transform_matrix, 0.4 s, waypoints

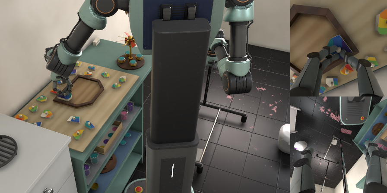R 259 -242 969, 0 0 -100, 0 100 0, 126, tips 0 -75 146, 12 74 147, -12 74 147. L 358 489 859, -2 -7 -100, -35 93 -5, 3, tips 0 11 145, 12 -11 147, -12 -6 146. Base. Camera -1055 220 1955, 77 -9 -63, -10 -99 1
right matrix: -1.000 0.000 -0.002 0.259 0.000 1.000 -0.001 -0.242 0.002 -0.001 -1.000 0.969; gripper: 0.126; thumb: 0.000 -0.075 0.146; index: 0.012 0.074 0.147; middle: -0.012 0.074 0.147
left matrix: -0.936 -0.351 -0.022 0.358 -0.349 0.935 -0.065 0.489 0.044 -0.053 -0.998 0.859; gripper: 0.003; thumb: 0.000 0.011 0.145; index: 0.012 -0.011 0.147; middle: -0.012 -0.006 0.146
base: 0.000 0.000 0.000

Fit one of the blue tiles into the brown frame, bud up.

right matrix: -1.000 0.000 -0.001 0.259 0.000 1.000 0.000 -0.242 0.001 0.000 -1.000 0.969
left matrix: -0.934 -0.358 -0.010 0.359 -0.357 0.932 -0.065 0.489 0.033 -0.057 -0.998 0.854; gripper: 0.000; thumb: 0.000 0.008 0.144; index: 0.012 -0.007 0.146
